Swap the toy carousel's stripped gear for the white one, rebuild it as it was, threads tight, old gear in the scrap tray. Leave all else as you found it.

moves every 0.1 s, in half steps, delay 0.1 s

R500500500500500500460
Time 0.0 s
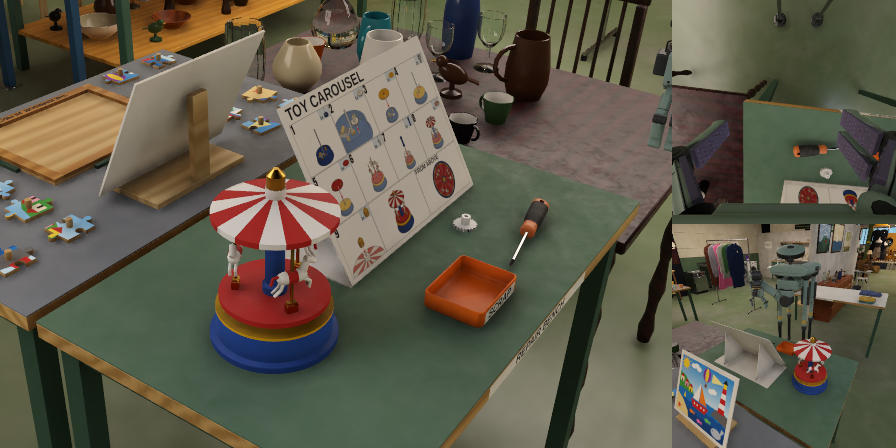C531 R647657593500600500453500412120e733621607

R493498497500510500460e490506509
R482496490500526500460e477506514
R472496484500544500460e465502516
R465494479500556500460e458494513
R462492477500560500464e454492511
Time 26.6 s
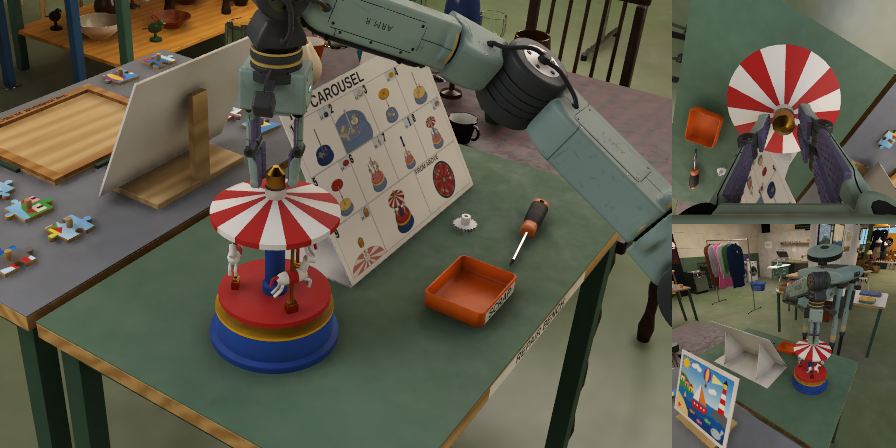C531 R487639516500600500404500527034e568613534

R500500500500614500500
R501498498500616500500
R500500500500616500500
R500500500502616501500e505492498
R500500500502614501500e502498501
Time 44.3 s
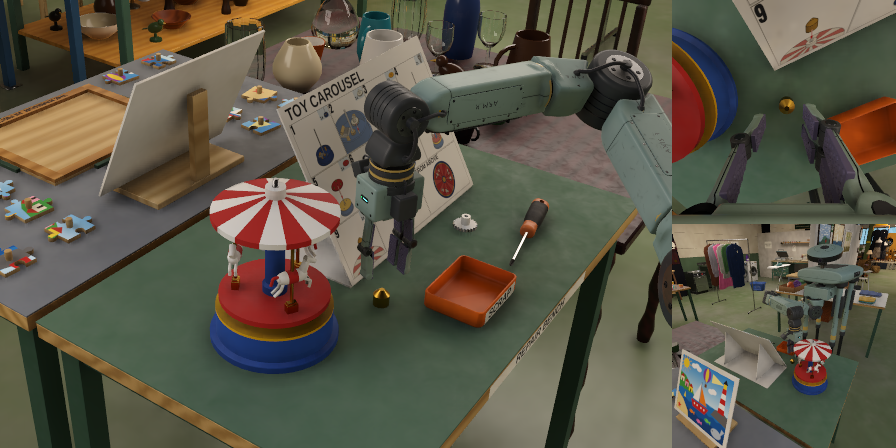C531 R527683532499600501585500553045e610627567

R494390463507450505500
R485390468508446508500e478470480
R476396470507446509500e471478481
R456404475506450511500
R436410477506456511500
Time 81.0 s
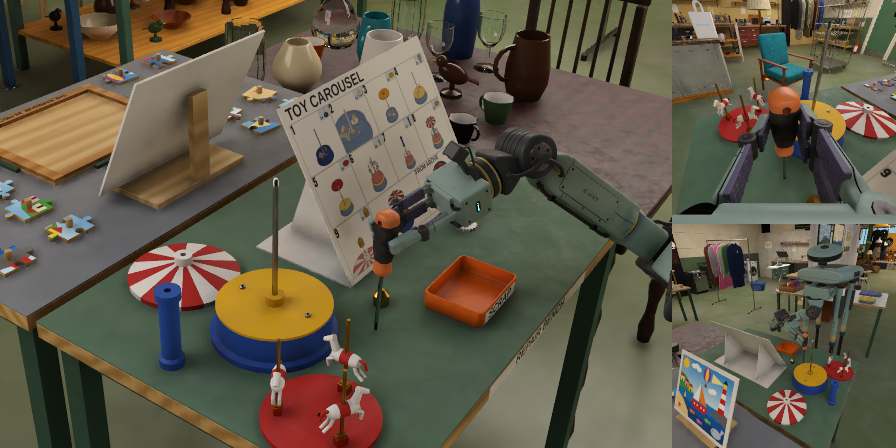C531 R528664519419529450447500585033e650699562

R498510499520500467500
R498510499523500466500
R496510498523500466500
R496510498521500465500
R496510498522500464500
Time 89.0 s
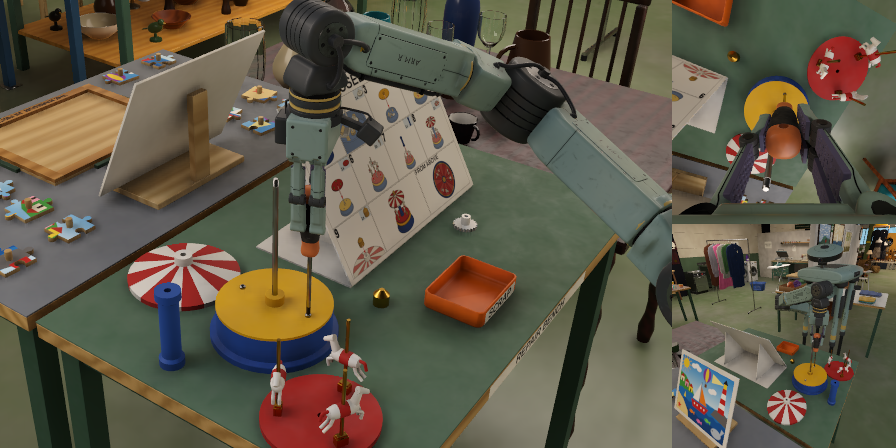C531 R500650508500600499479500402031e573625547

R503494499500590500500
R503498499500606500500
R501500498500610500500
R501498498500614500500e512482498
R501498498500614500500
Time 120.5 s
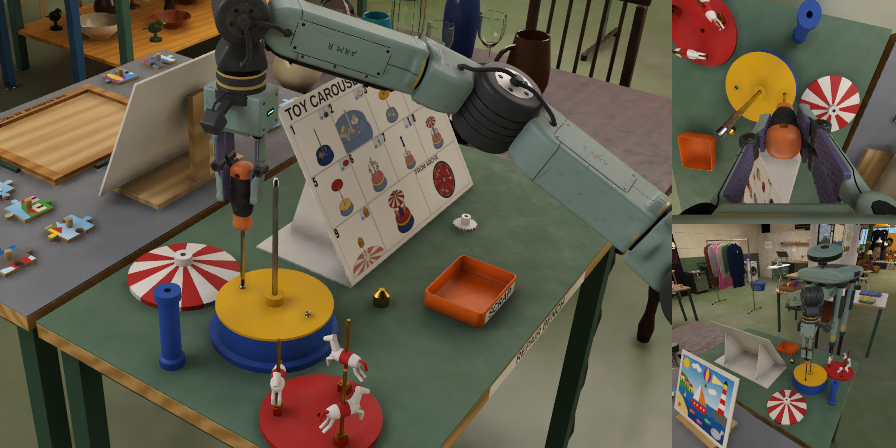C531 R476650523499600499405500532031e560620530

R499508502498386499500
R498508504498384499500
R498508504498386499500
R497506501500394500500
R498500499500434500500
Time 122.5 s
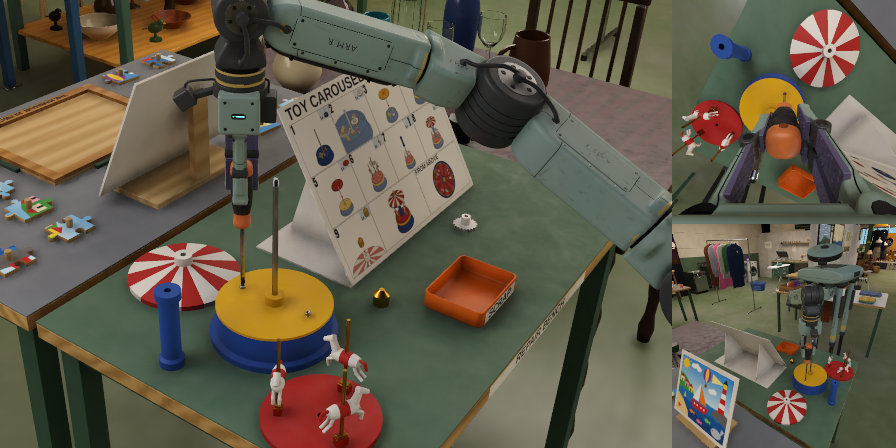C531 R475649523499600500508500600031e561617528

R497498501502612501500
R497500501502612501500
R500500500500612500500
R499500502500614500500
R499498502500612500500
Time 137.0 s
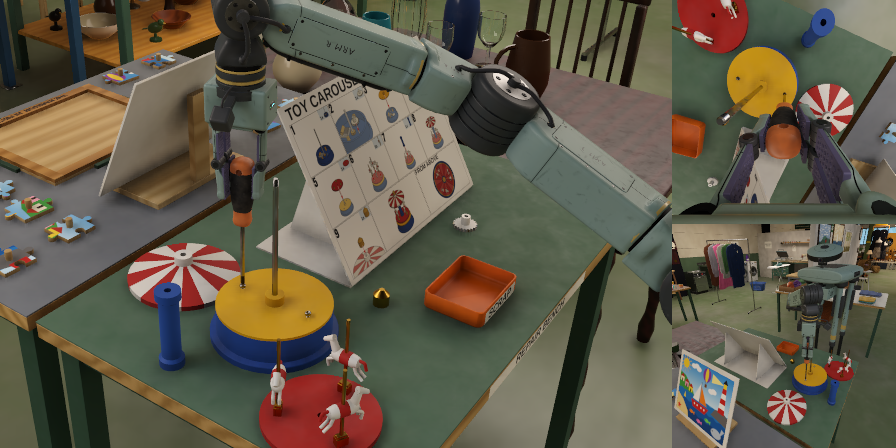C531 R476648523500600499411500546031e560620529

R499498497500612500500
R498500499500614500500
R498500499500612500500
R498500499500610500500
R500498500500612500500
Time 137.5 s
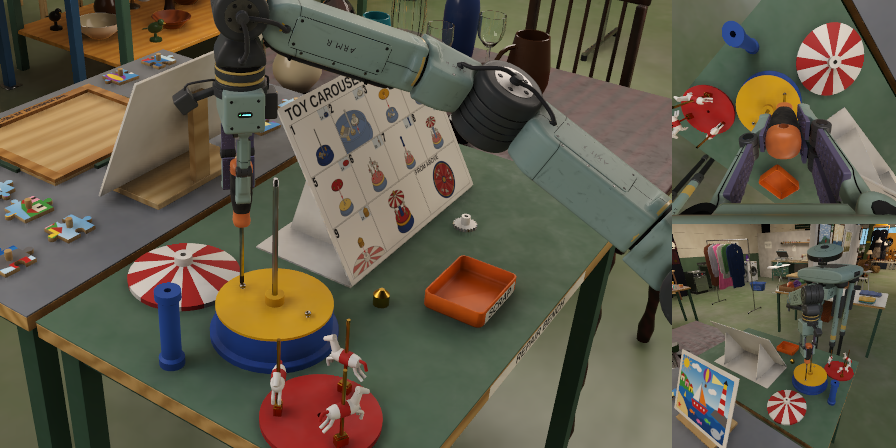C531 R475648523499600500488500599031e560619529

R500498500500612500500
R497500501500612500500
R497500501500612500500
R499500502501612498500e501488487
R499500502501614498500
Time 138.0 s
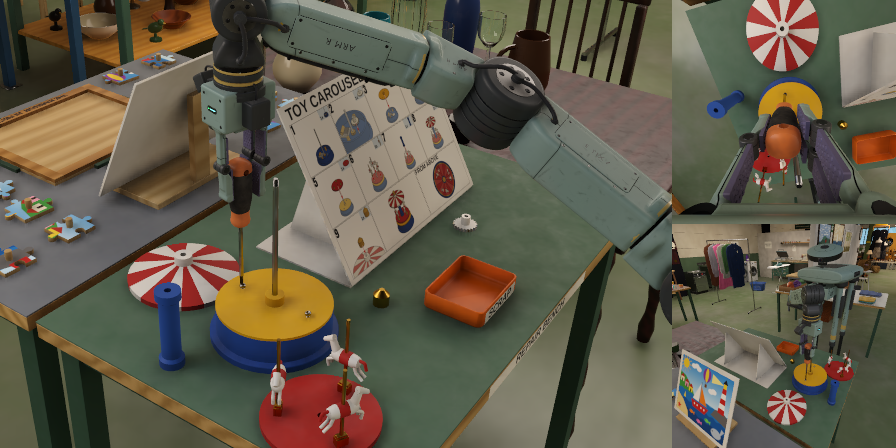C531 R475648523499600501581500559031e560618527

R499498502502612501500
R499500502502612501500
R502500501500612500500
R502500501500604500500
R502504501500566500500
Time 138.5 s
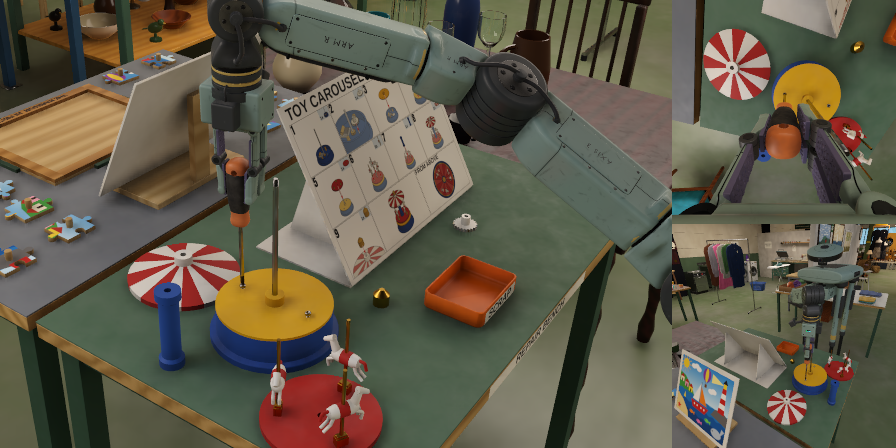C531 R475648523500600501591500458031e560615525

R500510500
R500510500
R500506500500500500500
hold
hold
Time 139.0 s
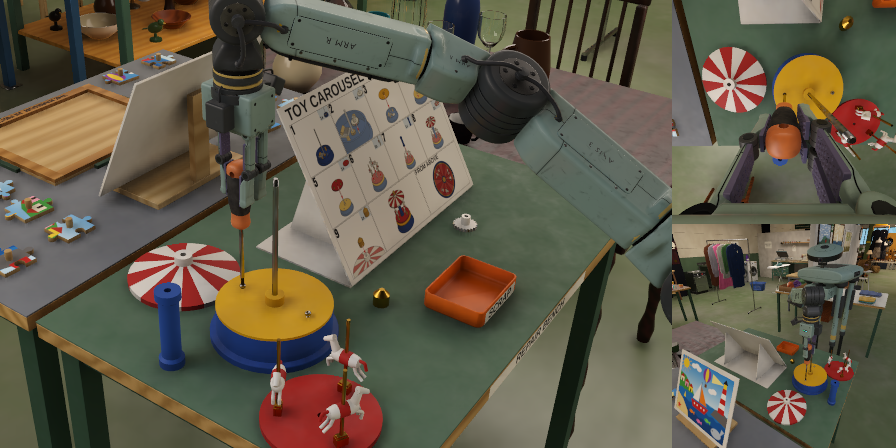C531 R475649523500600501581501441031e561615526

R497506501498452499500
R498506499498404499500
R498506499500388500500
R500506500500388500500
R500506500498388499500
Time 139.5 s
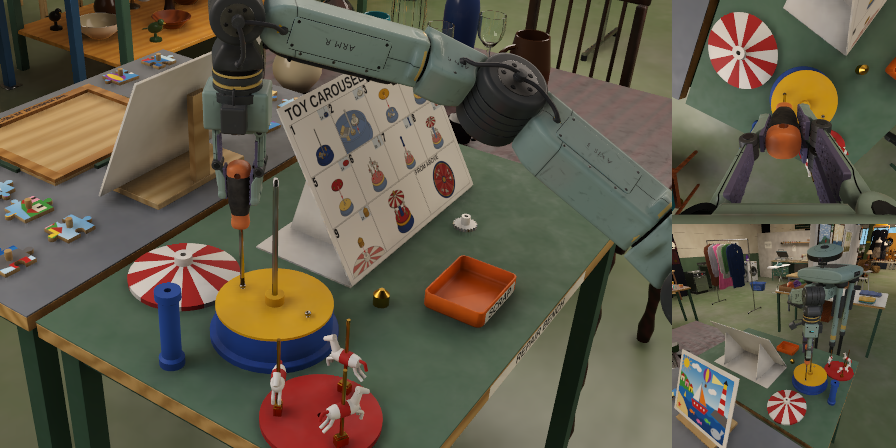C531 R475649523500600501600500505031e561616526

R500506500500386500500
R500506500500384500500
R500506500500386500500
R500506500500388500500
R500506500500386500500
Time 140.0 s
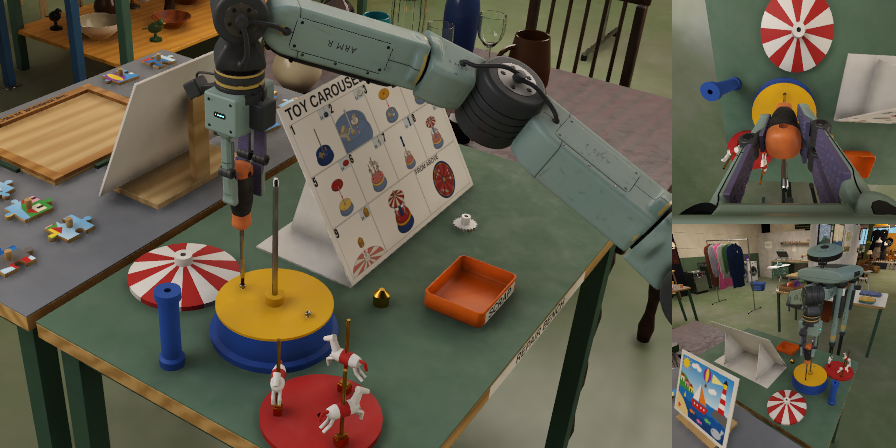C531 R475649523499600501545500589031e561618528

R499506502498384499500
R499506502498386499500
R502506501500386500500
R502506501500384500500
R501506503498386499500
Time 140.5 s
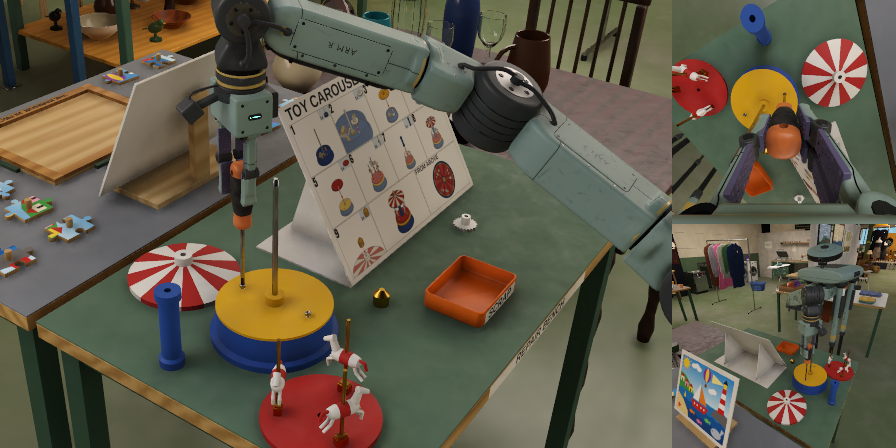C531 R476649523499600500442499582031e560620529

R498506504498386499500
R499506502498384499500
R499506502498384499500
R499504502498386499500
R499504502498386499500
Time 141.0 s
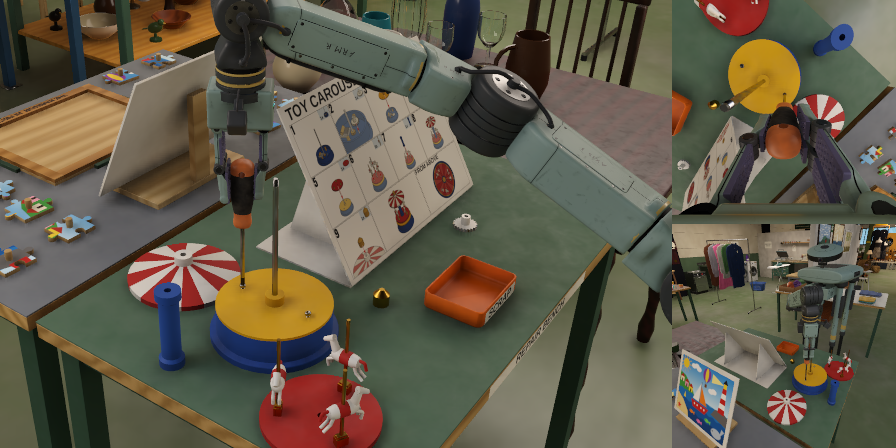C531 R476649523500600499401500489031e559621530

R499506502500386500500
R499504502500392500500
R497498501498432499500
R498494499498482499500
R501492498500542500500
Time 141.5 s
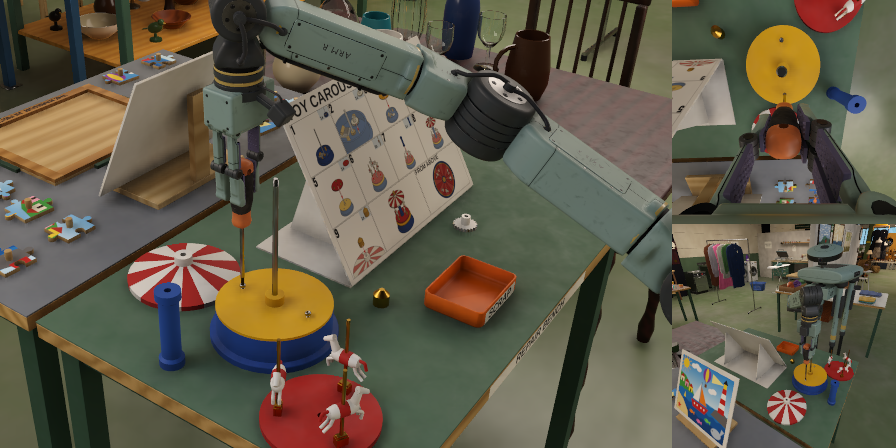C531 R475649524501600499440500420031e558623529

R503494499500590500500
R502498501500610500500
R500500500500614500500
R501500498500610500500
R501500498500612500500
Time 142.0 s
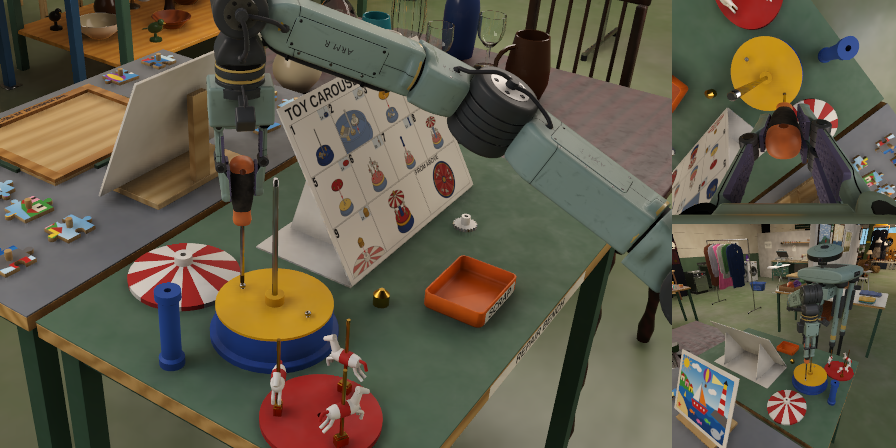C531 R476648523500600499400500494031e559621529

R499500497500614500500
R499498497500614500500
R499498497500612500500
R498500499500612500500
R498500499500612500500
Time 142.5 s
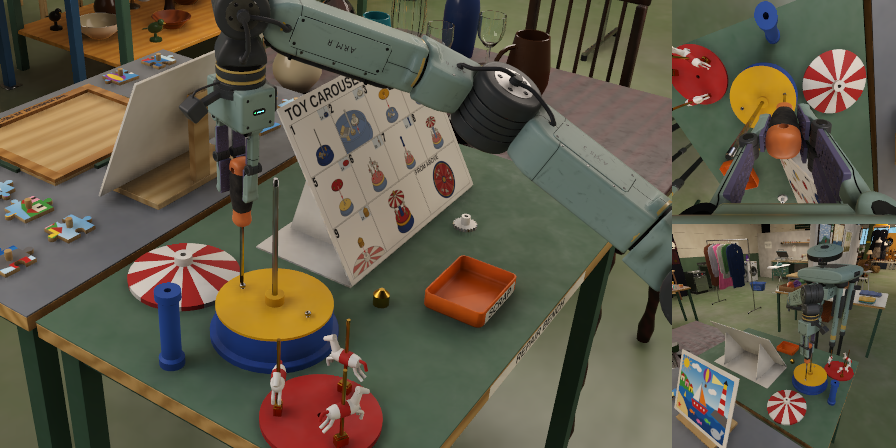C531 R475648523499600499456500590031e560620529

R498500499500614500500
R500500500500610500500
R500498500500612500500
R497498501500614500500
R497500501500612500500
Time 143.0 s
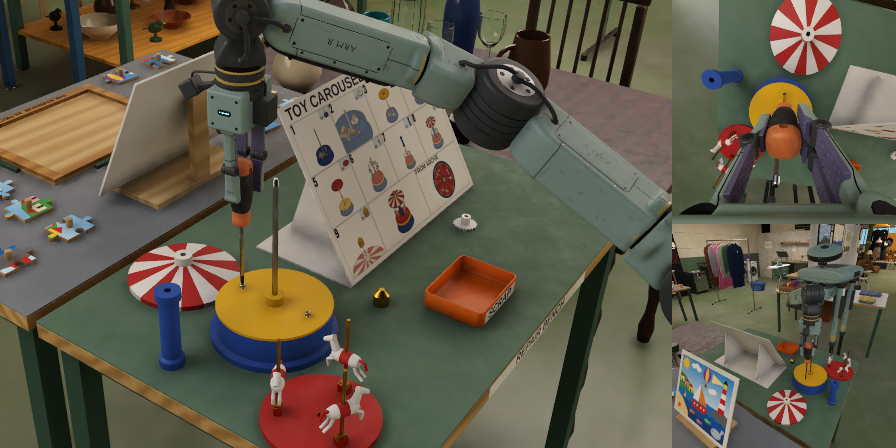C531 R475648523499600500549500587031e560618528

R499500502501612498500
R499500502501612498500
R500500500500612500500
R500498500502614501500
R501498503500614500500
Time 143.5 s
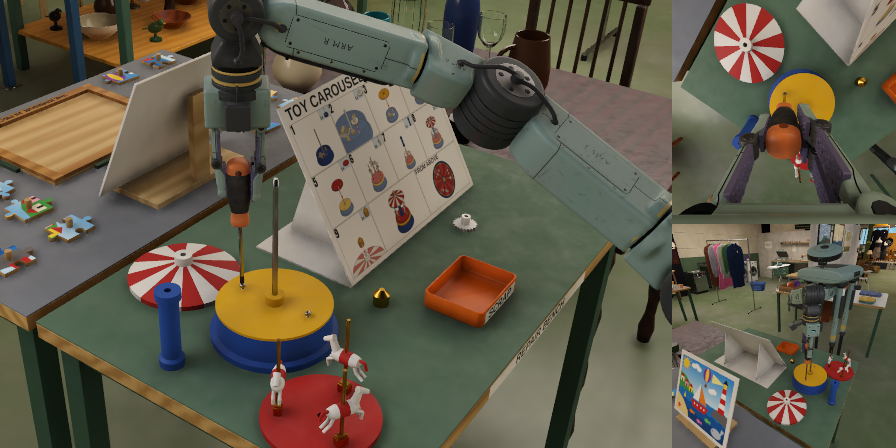C531 R475648523500600501600500499031e560617526

R501500503500606500500
R501508503500566500500
R500510500500516500500
R500508500500456500500
R498506499500410500500
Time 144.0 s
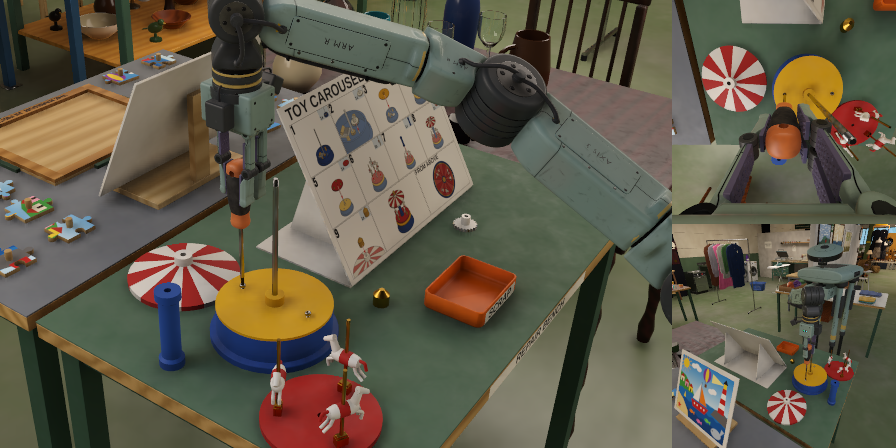C531 R475649523500600501589500454031e560616526

R498506499500390500500
R498506499500386500500
R500506500500386500500
R500506500500386500500
R500506500500386500500
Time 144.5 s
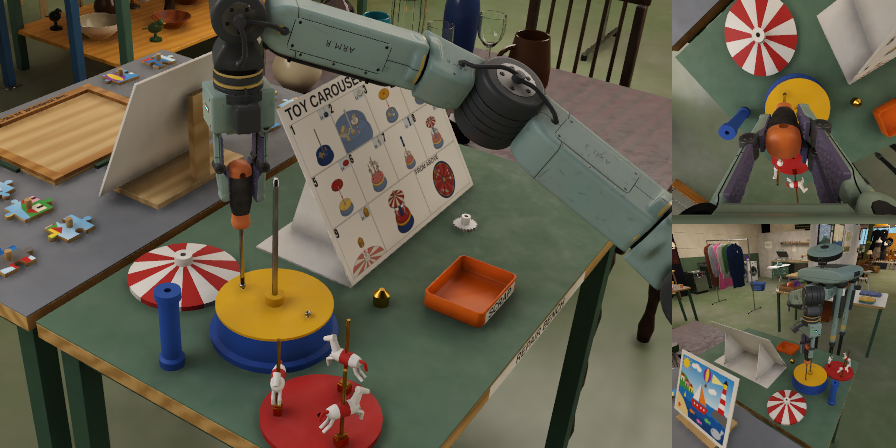C531 R475649523499600501589500545031e560617527

R500506500500386500500
R500506500500386500500
R500506500500386500500
R500506500500384500500
R501506503498384499500
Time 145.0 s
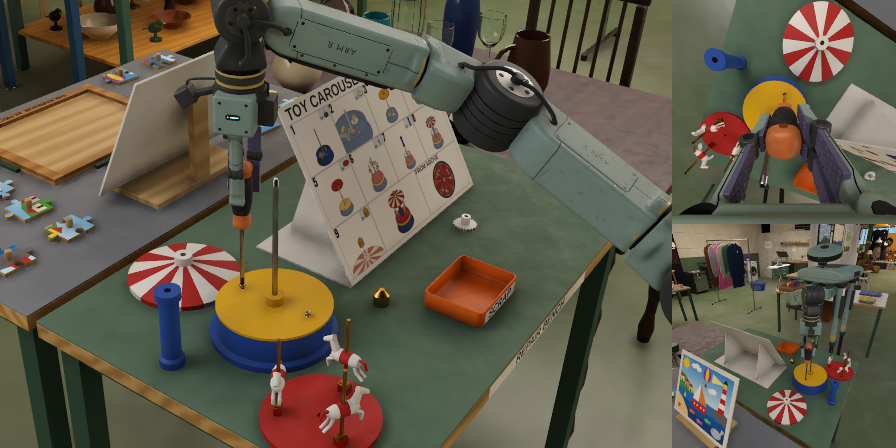C531 R475649523499600500504500600031e560619529

R501506503498384499500
R501506503500384500500
R501506503500384500500
R499506502500386500500
R499506502500386500500
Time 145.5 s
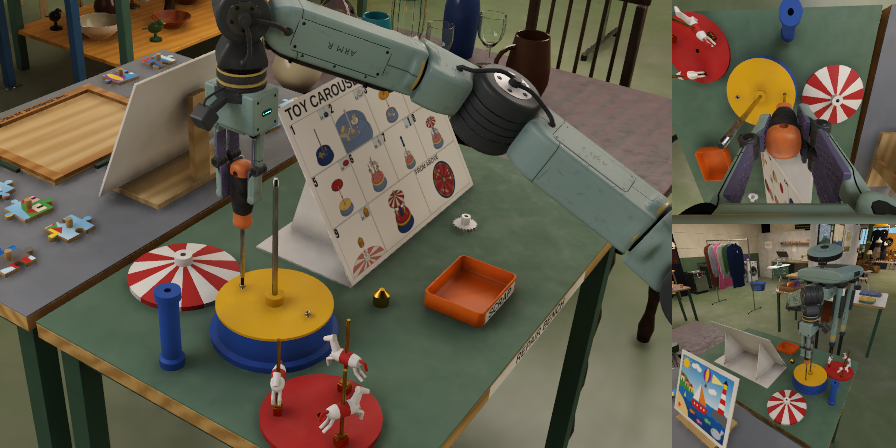C531 R476649523499600499414500552031e560621530

R499506502500382500500
R498506504498386499500
R498506504498386499500
R499506502500386500500
R497504501500392500500
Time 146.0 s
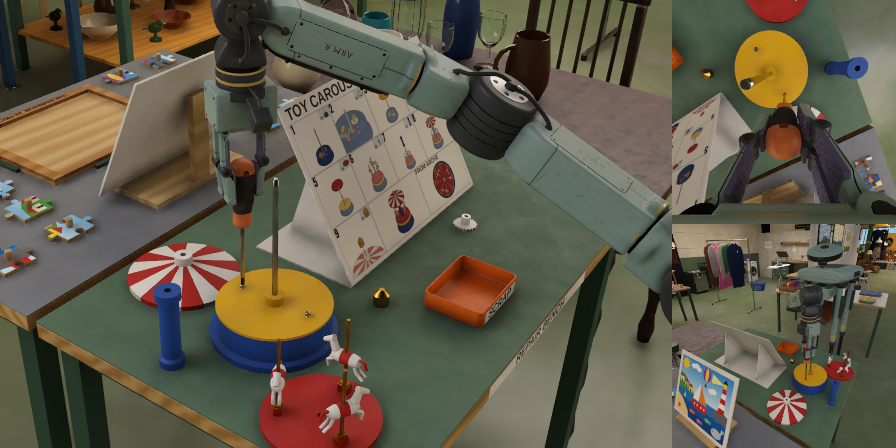C531 R476649524500600499414500449031e559623530

R497498501500432500500
R498494499500474500500
R500492500
hold
hold
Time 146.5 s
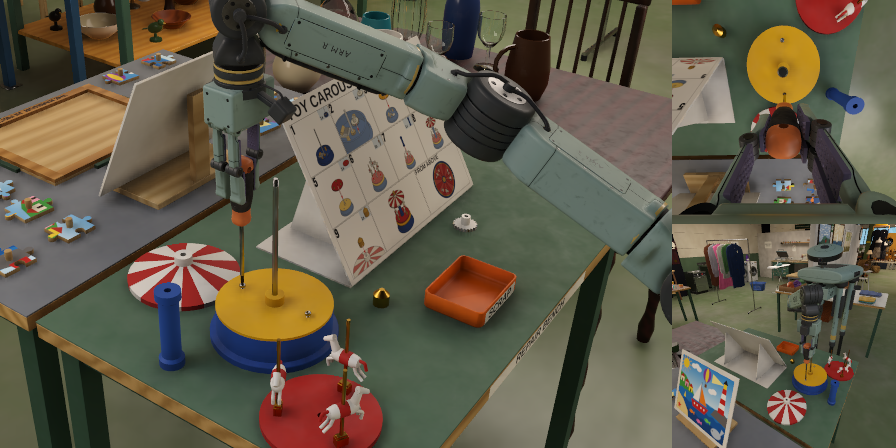C531 R475648524501600499441500419031e558623528

hold
R500486500
R502472501500504500500
R511474505500514500500
R523484512502528501500
R541490522500548500500
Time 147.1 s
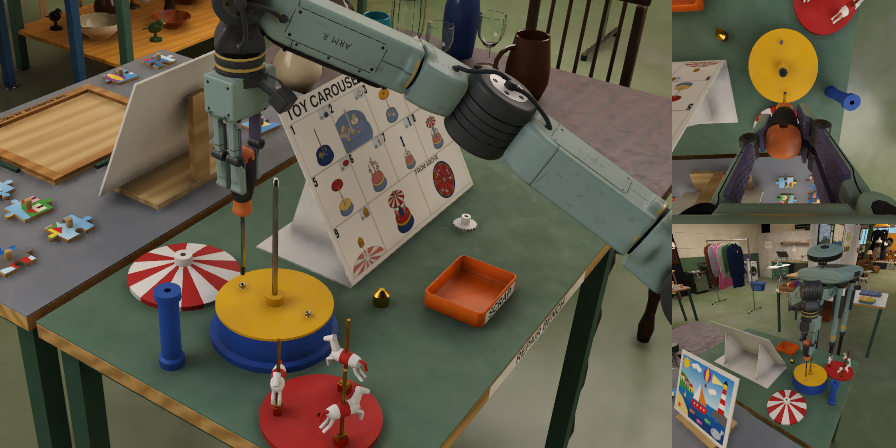C531 R476644524501600499438500422031e558620527

R555492530500566500500
R568494535500578500500e569486568
R577498539500586500500
R582500541500590500500
R586502543501594498500
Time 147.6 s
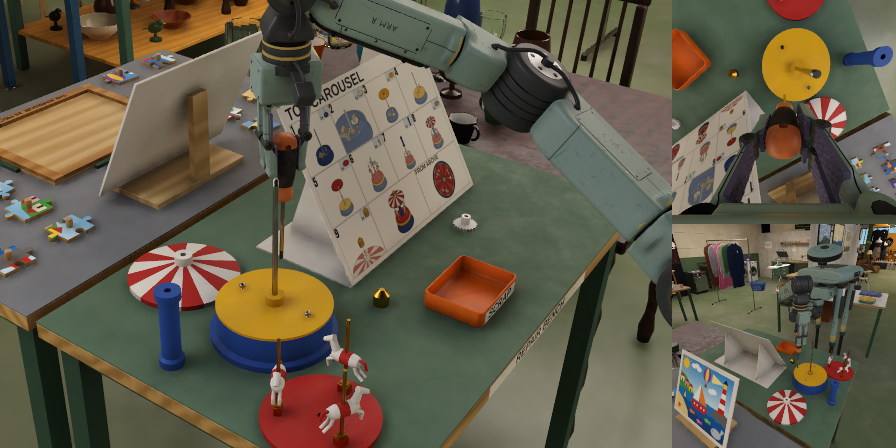C531 R492642532499600501404499474031e574617544

R590504544501594498500
R592506545501592498500
R596506545502590496500
R598508546502592494500
R601510545503592493500e589496525
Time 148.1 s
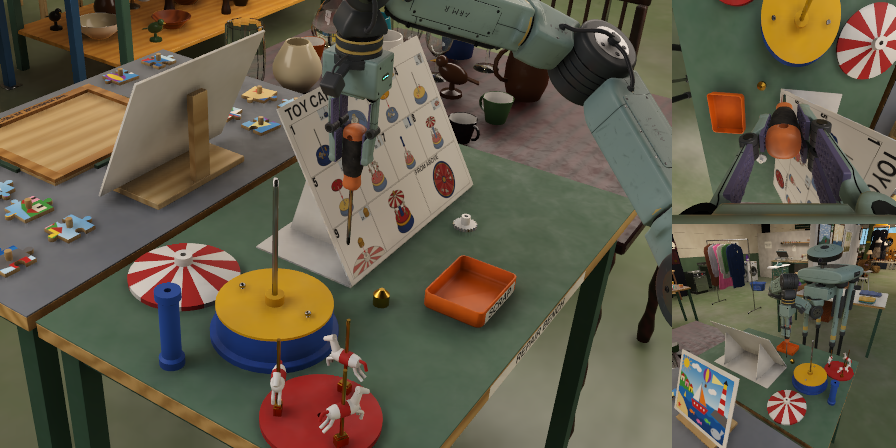C531 R517644544501600503418499557031e600613557

R605512544503592493500e591500521
R603514543504590491500e592490508
R603514539502590490500e585504510
R600514536500592489500e579508507
R588514533498590488500e576496495
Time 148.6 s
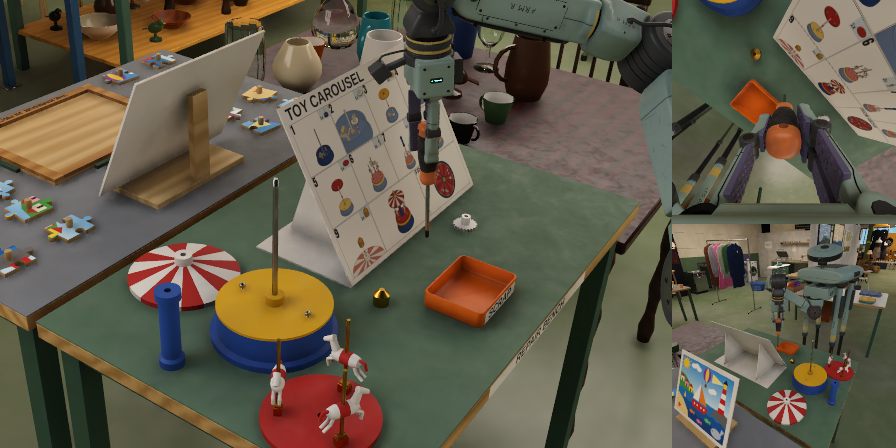C531 R545647556509600502491499600031e626611561

R580512527496590490500e566504497
R574510525495592491500e566510497
R566510523494590493500e566500489
R561510521494590493500e564512492
R557510520495590496500e567518491
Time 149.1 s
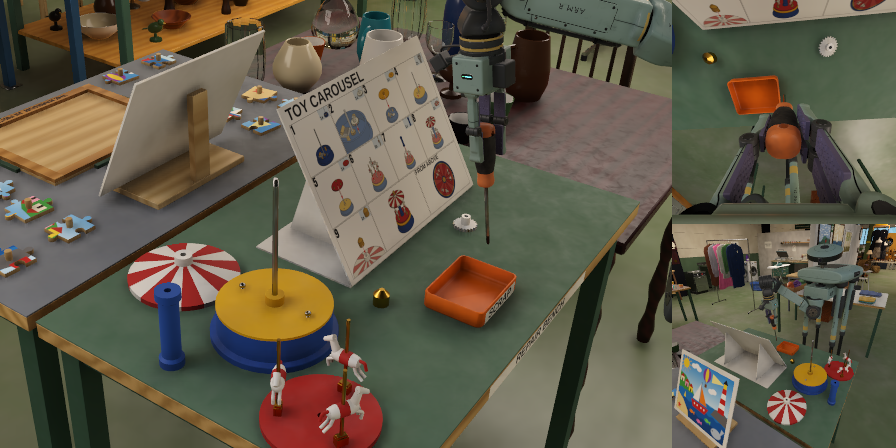C531 R567651563513598487570501571031e646612560

R554512521494592498500e571528491
R552514520494592498500e571542495
R550518521494590498500e573536487
R542520518496578500500e567518476
R535522515496566500500e557530483
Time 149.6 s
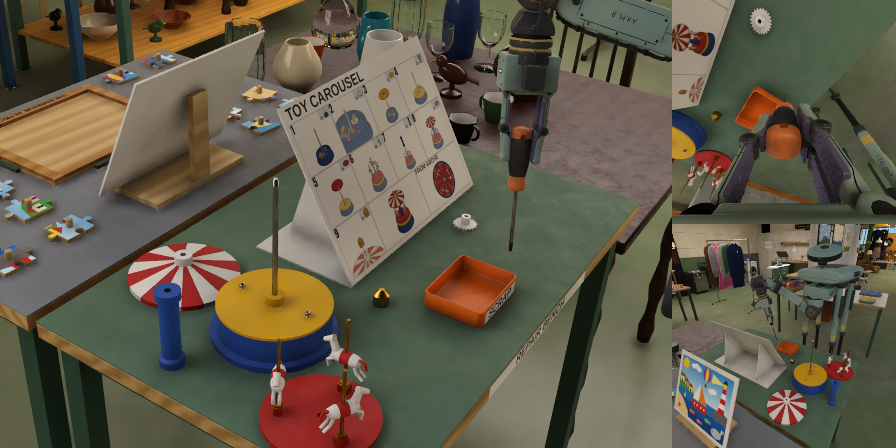C531 R581655569498597476600500493031e665620557

R524524510498544499500e538532492
R510528507498522499500e521520496
R503528503500508500500e512512498
R500526500e506512502
R500524500
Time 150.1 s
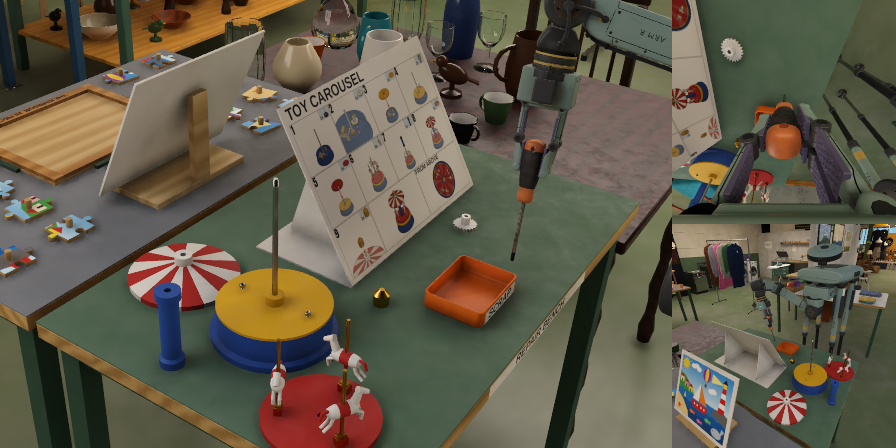C531 R587662571489597477591500458031e675626554

R500516500500500500500
R500508500
hold
hold
R500500500
hold
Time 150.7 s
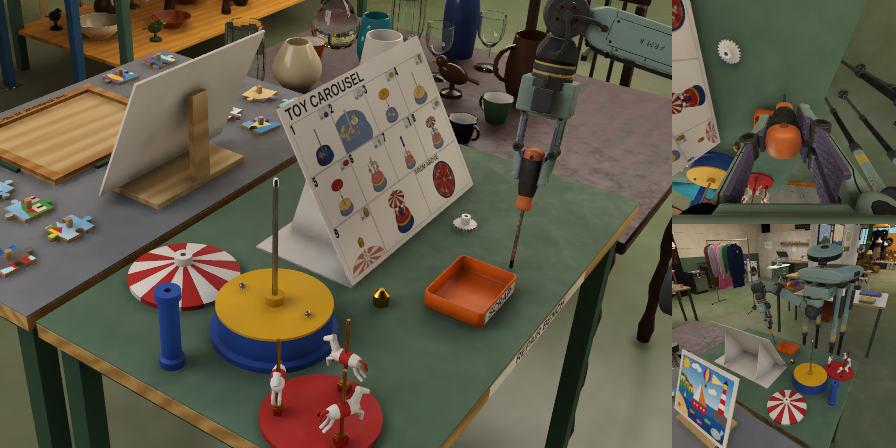C531 R587665571489597477591500458031e676628555

hold
hold
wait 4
R500500500500500500507
hold
R502502505
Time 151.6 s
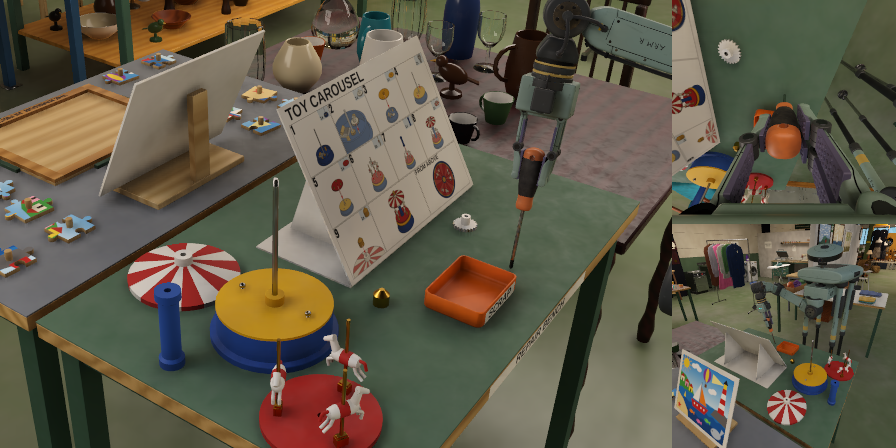C531 R587665571489597477591500458031e676628555

R510512522
R517522537
R521528543
R520532541
R519532538
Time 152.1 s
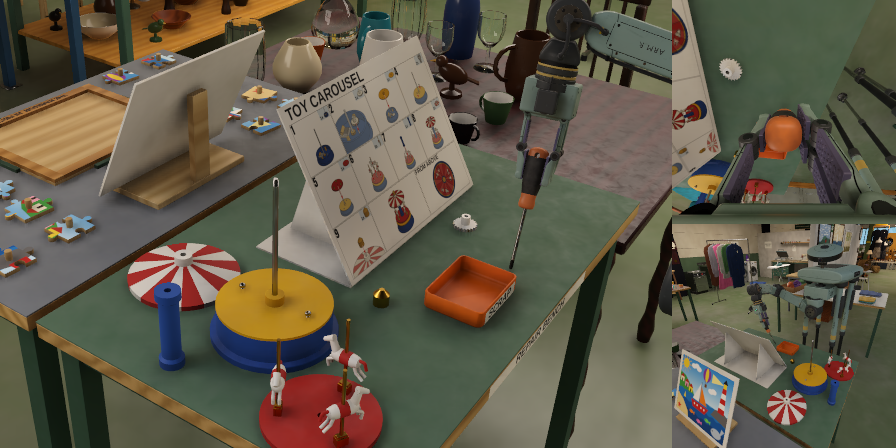C531 R591669579489596476591500458032e676631555

R519532538
R517534537
R516538535
R515540530
R514542530
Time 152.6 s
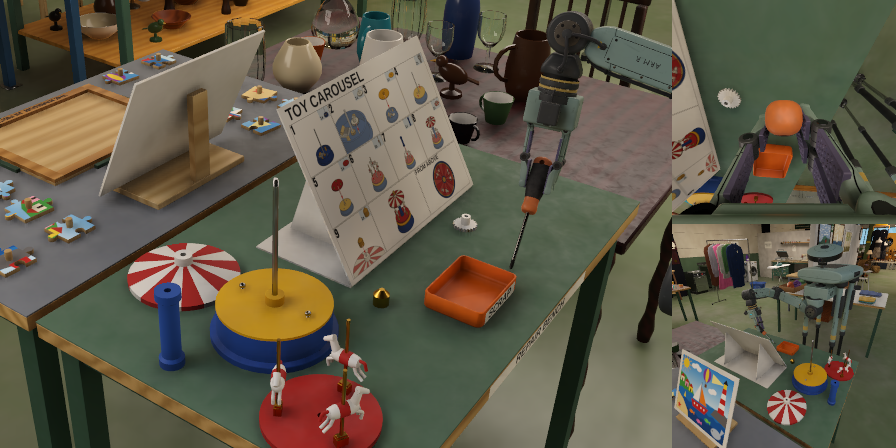C531 R596680590489597476591500458032e678638557

R511544524
R509546521
R509548519
R506550516
R506550511
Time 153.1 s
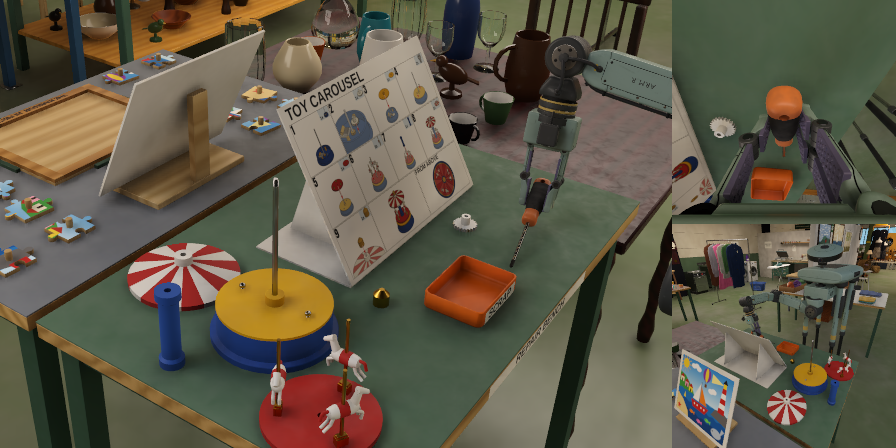C531 R598692595489597476591500458032e678643558

R503546508
R502526505
hold
R501500498
hold
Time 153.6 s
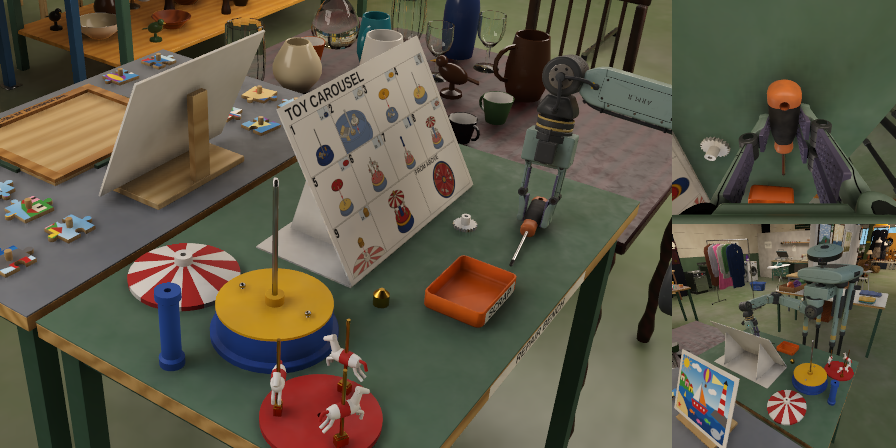C531 R599700597489597477591500458031e679647558

R500500500
hold
R500500500500500500517
hold
hold
hold
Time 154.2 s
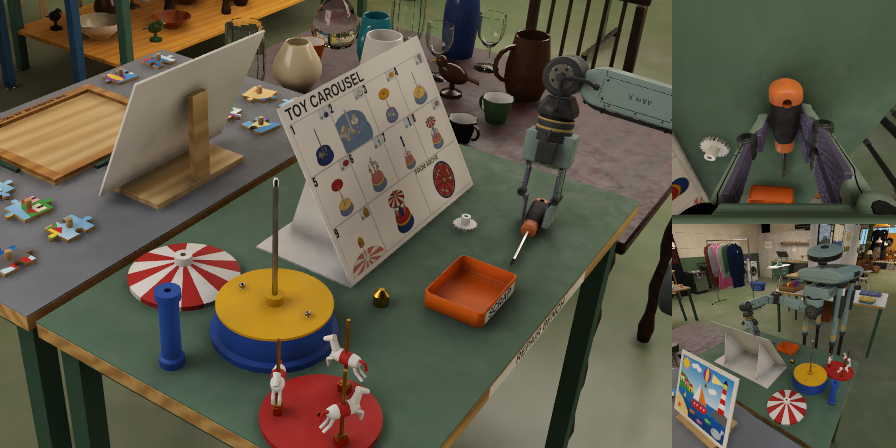C531 R599700597489597477591500458039e679647558

hold
hold
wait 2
R502480505
R504460510500500500496
R505454509
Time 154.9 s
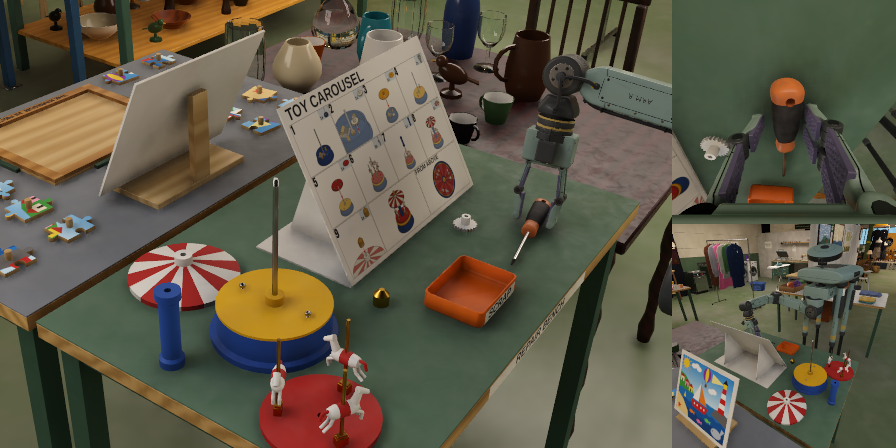C531 R599697597489597477591500458048e678645558

R502462501500494500500
R499464482498480499500
R496466464498466499500e494474498
R494470448498452499500e493464495
R492472436497440501500e493468495
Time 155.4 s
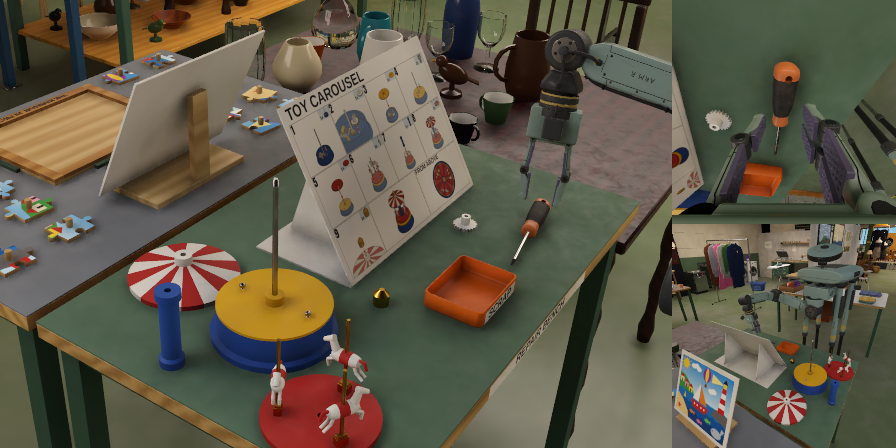C531 R599687594493597475596500471044e677640558

R492476432497436501500e490460493
R494480437496436498500e488466497
R495482439496436498500e485484505
R494486441496436500500e484492506
R494490443496436498500e483472499
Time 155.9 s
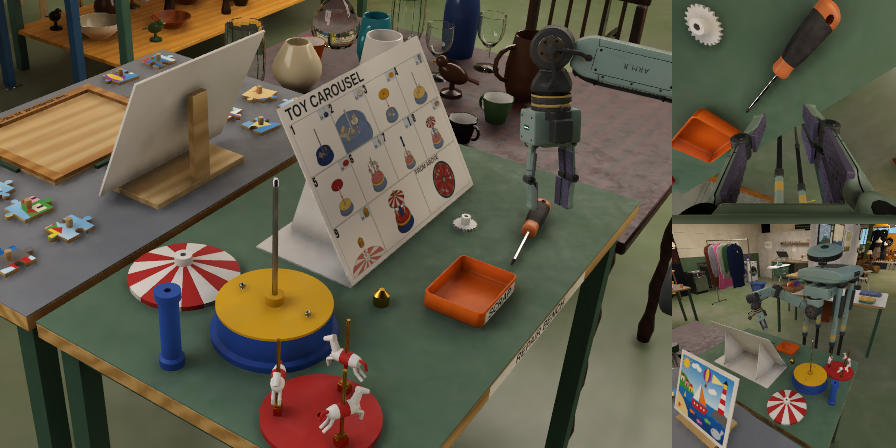C531 R597680575510596474593500536044e674631557

R494490448496438498500e481470499
R495492450496436498500
R496496457497436497500
R495498461497436497500
R491498466497436497500e474476504
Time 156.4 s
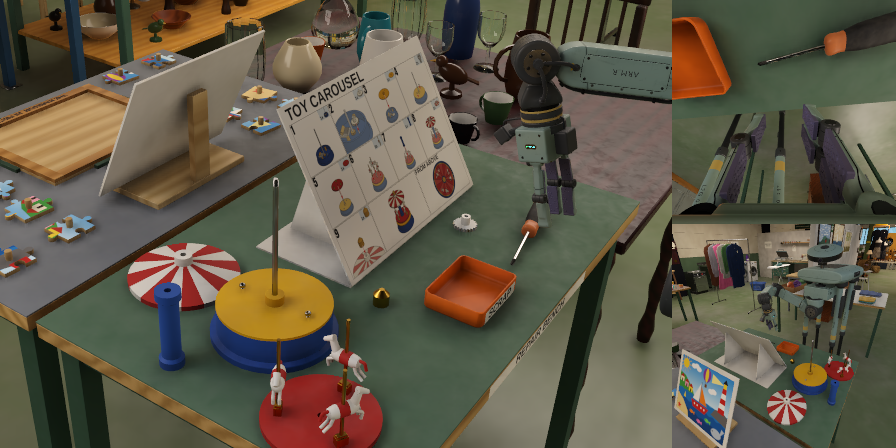C531 R596679562524595482561500579044e670628558

R488500471497436497500e471470503
R485500474498436495500
R480502481500438496500
R473502487499438497500
R466502488500438496500e456476506
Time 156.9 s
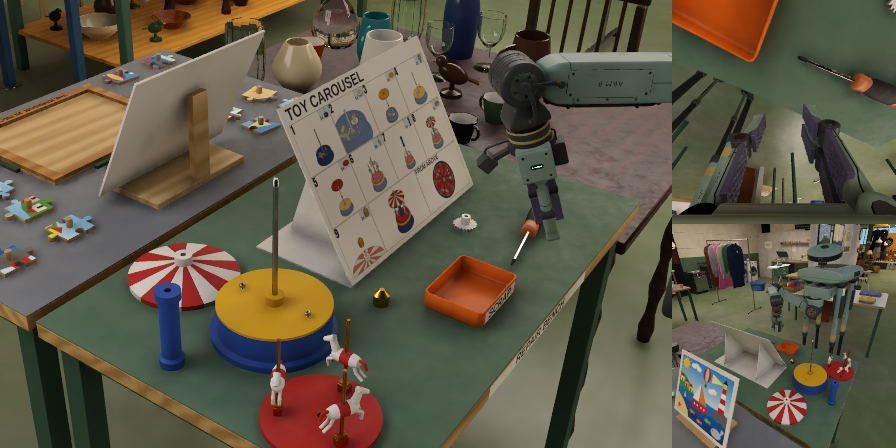C531 R592678555535594499504500600044e661625561

R457500488500436494500e449466502
R447496486502436494500
R440494483502438496500
R432492480502436496500
R426490475503436497500
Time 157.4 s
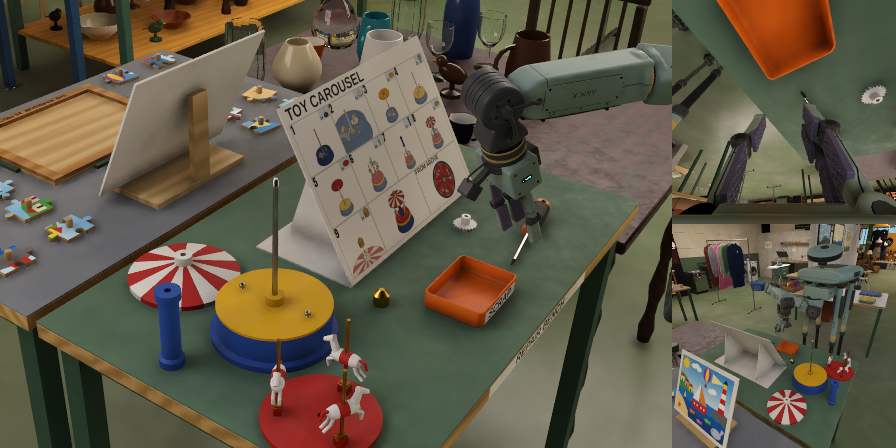C531 R580678551533592521447500585044e646621564

R419488470503436497500
R416488467503438497500
R410486462504436500500
R407484459504436500500
R405482453506436500500
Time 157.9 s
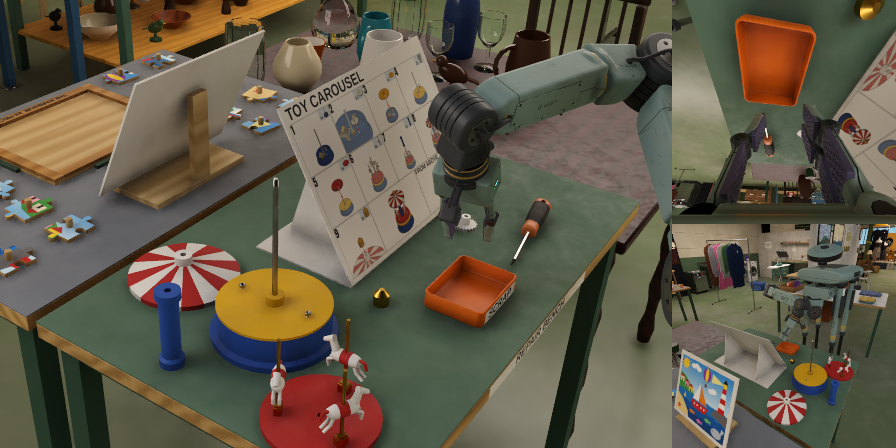C531 R557675543517590540408501539044e624620566

R402482450506436500500
R399484447506436502500
R396486443504436502500
R399488442504436502500
R397490439505436504500e436524488
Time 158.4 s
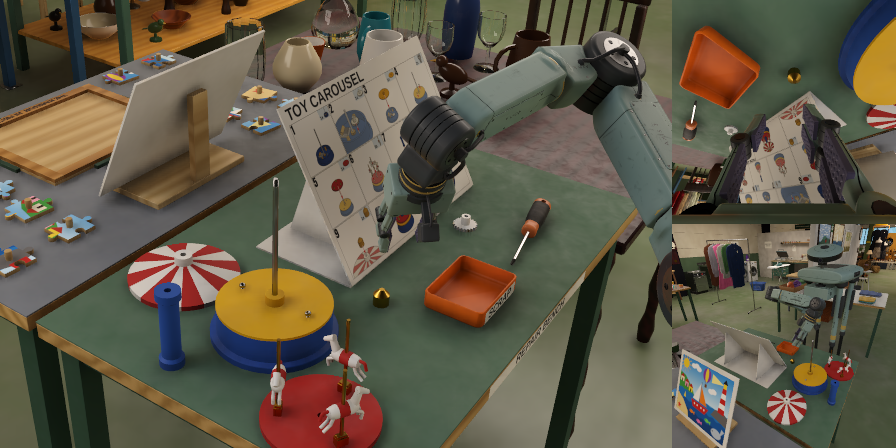C531 R530670529491588547402501479044e602619561

R395494441504438506500e436532488
R398502444503440503500e443528485
R406512454503448503500
R419520466500458504500
R440528483500472504500
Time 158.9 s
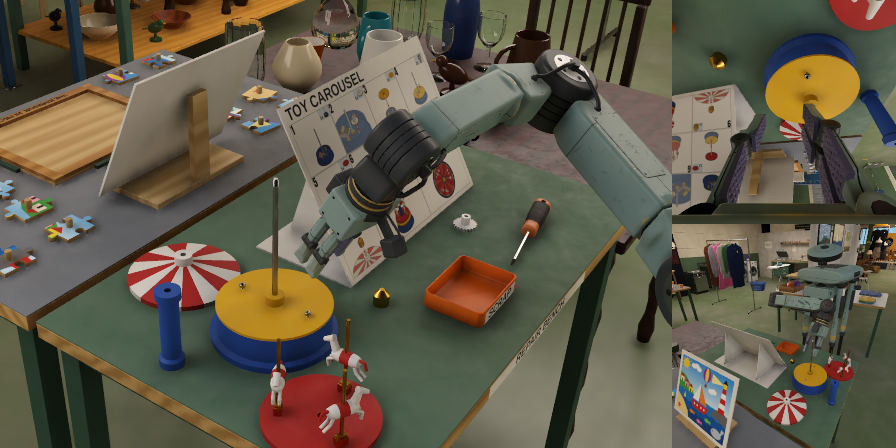C531 R503670513465586537429501430044e585625556

R460530496500484504500
R481520503499494502500
hold
hold
hold
